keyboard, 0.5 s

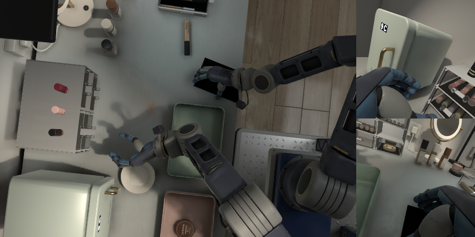R 95 1301 152, -39 85 -35, -79 -12 61, 77, tips 13 -7 104, 18 83 105, 3 82 105, -10 84 102. L -167 1166 -30, -83 37 41, 43 -2 90, 47, tips 13 -10 104, 18 -69 106, 3 -69 105, -10 -70 102. Camera 1317, 0 100 4, 100 0 0

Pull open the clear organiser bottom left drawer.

R> d9 r36 w5 k2 e1 j3 x2 thumb 7 3 2 L> a35 f75 w22 k4 q11 l9 x1
